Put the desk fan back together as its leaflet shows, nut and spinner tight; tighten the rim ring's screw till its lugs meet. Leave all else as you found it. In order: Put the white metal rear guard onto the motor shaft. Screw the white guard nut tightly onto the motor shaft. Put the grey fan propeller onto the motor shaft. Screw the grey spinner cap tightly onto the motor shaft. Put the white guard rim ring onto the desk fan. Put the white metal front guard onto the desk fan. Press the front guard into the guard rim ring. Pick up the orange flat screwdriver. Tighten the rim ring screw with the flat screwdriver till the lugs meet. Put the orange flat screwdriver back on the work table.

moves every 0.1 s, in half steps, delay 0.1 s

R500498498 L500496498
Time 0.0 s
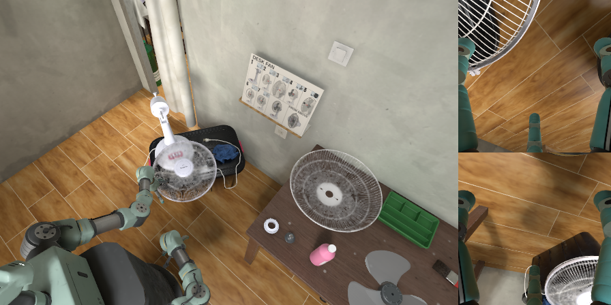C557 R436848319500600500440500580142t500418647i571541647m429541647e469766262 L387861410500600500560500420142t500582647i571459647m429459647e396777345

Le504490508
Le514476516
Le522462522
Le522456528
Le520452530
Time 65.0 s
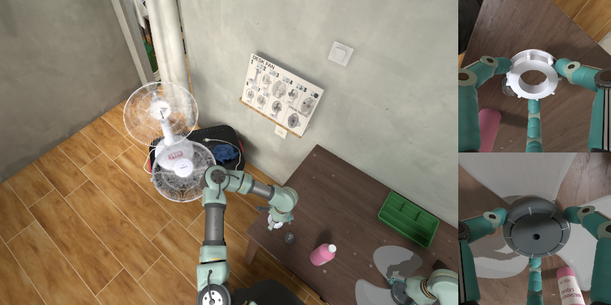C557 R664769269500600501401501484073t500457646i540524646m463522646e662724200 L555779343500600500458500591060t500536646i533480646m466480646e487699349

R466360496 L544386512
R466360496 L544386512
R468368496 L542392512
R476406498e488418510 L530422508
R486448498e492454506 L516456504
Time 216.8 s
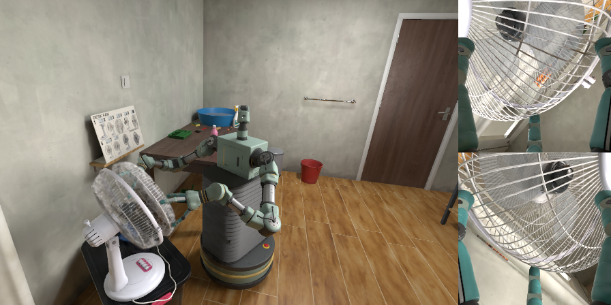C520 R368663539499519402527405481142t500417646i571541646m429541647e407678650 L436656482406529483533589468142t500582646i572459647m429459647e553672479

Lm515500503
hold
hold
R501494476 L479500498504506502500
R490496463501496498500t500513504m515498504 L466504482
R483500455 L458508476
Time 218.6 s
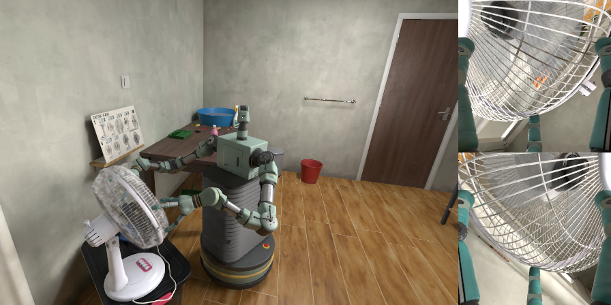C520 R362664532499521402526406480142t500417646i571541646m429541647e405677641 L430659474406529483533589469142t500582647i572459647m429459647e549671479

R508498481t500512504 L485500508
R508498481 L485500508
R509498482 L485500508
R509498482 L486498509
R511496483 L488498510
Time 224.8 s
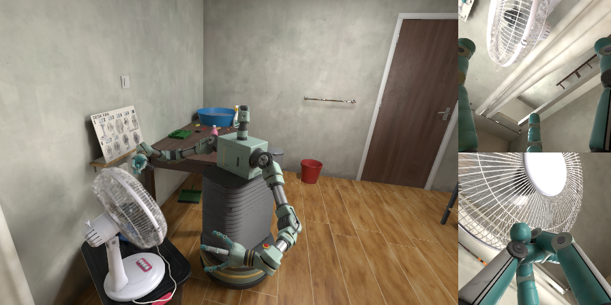C520 R375646548516524404525405481033t500532611i487491628m514478609e401665656 L487676439404504526496596471142t500582647i571459647m429459647e579677484

Rt500469524i513511395m484523412
Rt500474525m486523413
Rt500474526i514511396m486522413
Rm483523412 Lt500490504i496502502m504503502
Rm484523413 Lt500460510i484508507m516510507
Rt500474527m484522413 Lt500429506i463518510m536521510
Ri515510397m481523413 Lt500410487i454522508m545527507
Rm483523413 Lt500425474i458521502m541524502
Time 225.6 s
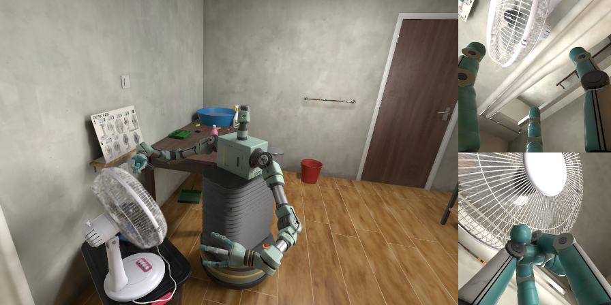C520 R375646548516524404525405480033t500532604i486491627m514479609e401665656 L487676439404504526496596471078t500528657i548470655m451472655e579677484

Rt500474527i516510398m483522414 Lt500456477i474513499m525515499
Rt500474528m480523413 Lt500483488m511507499
Rt500474527i516510399m482522414 Lt500498498i485510495m514509495
Ri517509399m479523413 Lt500505502i449534449m553530448
Rt500474529i517509400m481523414 Lt500521506i456530392m546525390
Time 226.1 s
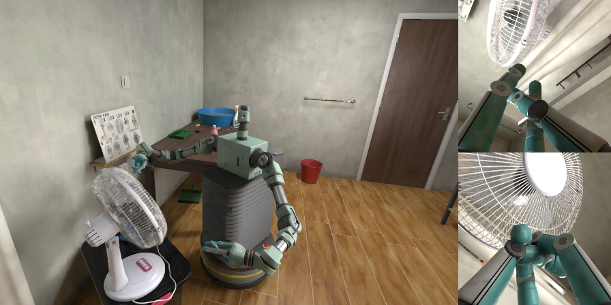C520 R375646548516524404525405481033t500531602i486492626m514479609e401665656 L487676439404504526496596471019t500470633i507491653m491496653e579677484

Rt500475528m481522414 Lt500528506i491506373m509498374
Rt500474529i518509401m477523414 Lt500531508i509490386m487479397
Rt500470532m479523414 Lt500532517i513487396m484476414
Rt500474529i519509402m480522415 Lt500532525i515488399m486478418
Rm477523414 Lm487479419
Rm479523415 Lt500532530m485478418
Rt500469535i519509403m480522415 Li516488400m487479419 B500502498
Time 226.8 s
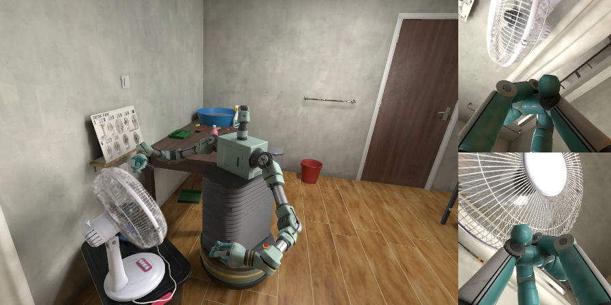C520 R375646548516524404525405481033t500530599i485493625m515479608e401665656 L487676439404504526496596471036t500465604i485510623m515522603e579677484

Rt500470535i520508403m477523414 Lt500531531m487481419 B501505495
Rm480522415 Lt500531531m485480418 B502510490
Ri519509403m477524414 Lt500530531i516489401m485481419 B503516485
Ri520508403m479523415 Lt500530530i517489401m488482420 B504522480
Rm480522415 L503498499t500529530i517489402m488483420 B506526476
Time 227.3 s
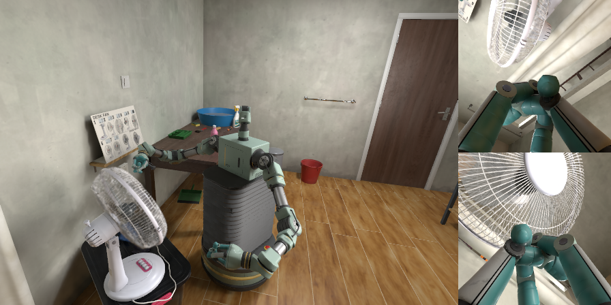C520 R377646550512524404524405480033t500530599i485493625m515479608e407665656 L483675436405504531495596471037t500465603i485509623m515521603e578677477

Rt500469535m477524414 Lt500526529m486483419 B507531471
Ri519509404m479523415 Lt500525528m488483420 B508535466
Rt500469534m480522415 Lt500528530i518490403m488485421 B508540462
Rt500469535m477524414 Lt500526528m486484420 B510544458
Rt500469534i520508404m479523415 Lt500528530m489486421 B511548454
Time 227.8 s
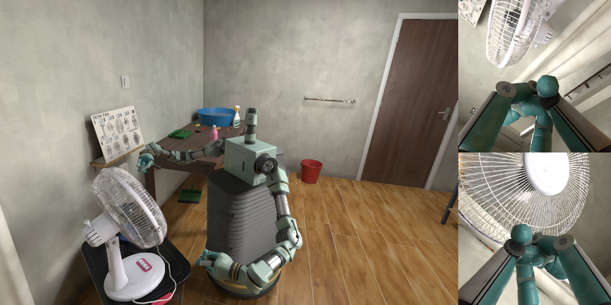C520 R382646552499524403522405477033t500531600i485493625m515479608e425665654 L473675426410504543491596472037t500464603i484508622m515520603e571677454

Rt500469535m480522415 Lt500526530i519490404m487485420 B512552450
Rt500470533i519509404m477523414 Lm488486421 B513555447
Rt500474529i520508404m480522415 Li519490405m489487422 B514559443
Rt500474529m477524414 Li520491405m486486421 B515562440
Rt500469533m479524415 Li520491406m488486421 B516564438
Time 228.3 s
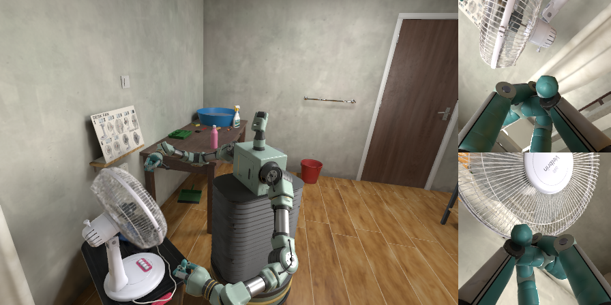C520 R390646556480524405516405473034t500531600i484493624m515479608e453665647 L454675413420504560486596475037t500464603i483508622m515520602e556677422

Rt500473531m480522416 Li520490406m489487422 B516566436
Rt500473530i520509404m477523415 Lt500528531m487486421 B517569434
Rt500471533i520508404m479523416 Lt500527531i521491407m489487423 B517571432
Rt500475531m479522416 Lt500525530m487486422 B518572431
Rm477523415 Lt500525531i520491407m489486422 B518573430
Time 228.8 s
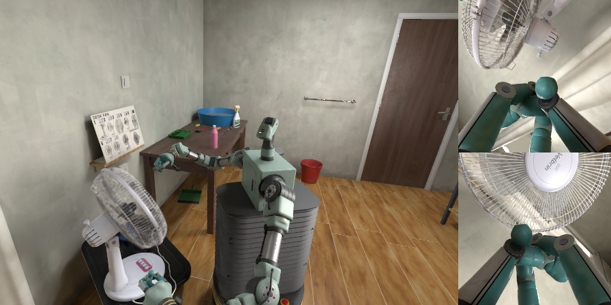C520 R401646557457524413509405469033t500530598i484493624m515479608e484665630 L428675404437504578480596479037t500463601i483508622m515519602e529677387

Rm479523416 Lt500524530i521491407m489488423 B519574429
Rm480522416 Lt500524529i520491407m487487422 B519574428
Rm479523416 Lt500525528i521492407m490488423 B519574428
Rm480522416 Lt500529531i520491407m487487422 B519574429
Rm477523415 Lt500529532i521492408m489487423 B518573430
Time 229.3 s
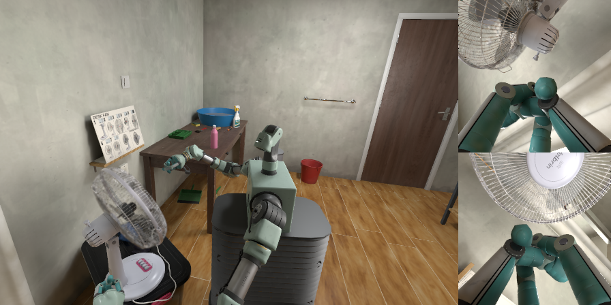C520 R413646556436524427501405468033t500530598i484493624m515479608e512665605 L398675401460504591475596485037t500463600i483507621m515519601e491677358

Rm479523416 Li521491408m489488423 B518572431
Rm479522416 Lt500526531i521492408m489487423 B518571432
Rm477523415 Lt500526530i521491408m489488423 B517569433
Rt500475532i520509404m480522416 Lt500527532i521492408m487487422 B516567435
Ri520508404m477524415 Lt500525529m490488423 B516564438
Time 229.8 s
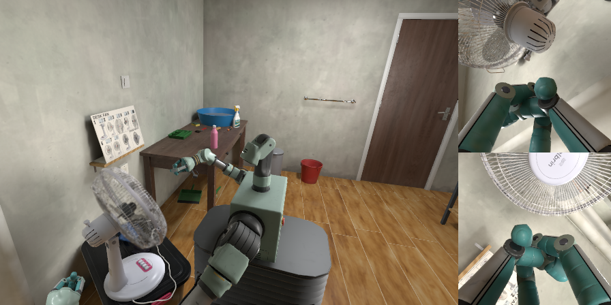C520 R423646552420524445493405469033t500531599i484493624m515479608e532665574 L370676405484504599472596492038t500462602i483507621m515519601e450677341

Rt500474531m479524416 Lm487487422 B515562441
Rt500470533m480522416 Li521492408m489487423 B514559443
R502498501t500473531i520509405m477523415 Li521493408m489489423 B513556446
Rt500472533i520508405m479523416 Lt500526531i520492408m488487423 B512552450
Rt500474530i520509405m480521417 Lt500526530i521493408m490488425 B511548454
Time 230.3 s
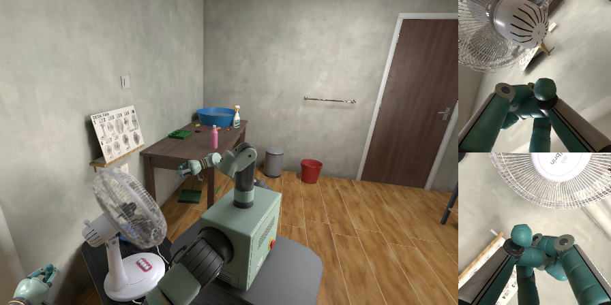C520 R430646547410524463487405471033t500531599i484493624m515479608e542665546 L349676414504504600471596498037t500463599i482507621m515518600e413677334

Rt500472533i520508405m478522416 Li520492408m491488424 B510544458
Rt500471534i519509405m480522417 Lt500530532i521493408m489487426 B509540462
Ri520508405m478523416 Lt500531533i520492409m491487425 B508536466
Ri519509405m480523417 Li521493409m489487426 B507531470
Ri520508405m480521417 Lt500531532i520492409m491486425 B505526475
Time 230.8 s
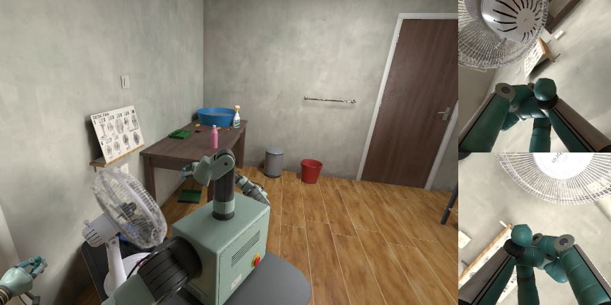C520 R435646543406524476483405473033t500530597i484493624m515479608e545665527 L335676422518504598471596502037t500463598i482507621m515518600e389677335

Rt500472534i519509405m478522416 Lt500528530i521493409m491486426 B504521480
Ri520508405m479522417 Lt500528529i520492409 B503516485
Rt500472534i519509405m480521417 Lt500532533i521493409m489485428 B502511489
Rt500472535i520508405m478522416 Lt500531535i521492409m491485426 B501506494
Rt500471535i519509405m480521417 Lt500530535i521493409m489485427
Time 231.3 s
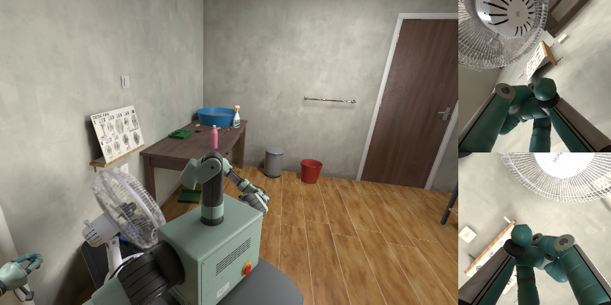C520 R436646541405524481481405474033t500530598i484493624m515479608e546665520 L331676426523504597471596503037t500464594i482506620m515518600e380677335

Ri520508405m478523416 Li518494411m490485426
Rt500471534i519509405m479523417 Lt500525532i521493409m487485426
Rt500470535i520508405m480521417 Lt500529536i519495411m491486425
Rt500471533i519509405m477522416 Lt500530535i521494410m489486427
Rt500472533i520508405m480522417 Lt500527534m490486425
Rt500475530i519509405m480521417 Lt500525534m489486427
Rt500475529i520508405m477522417 Lm488486425
Rt500472532m480521418
Rt500476530m478522417 Lm491488425
Rt500476531m480521418 Li521494410m488486425
Rm480520418 Lt500525534m491488425
Rm478521417 Lm489486425
R487502486500496500500m480521418 L509504509t500525534m489487426
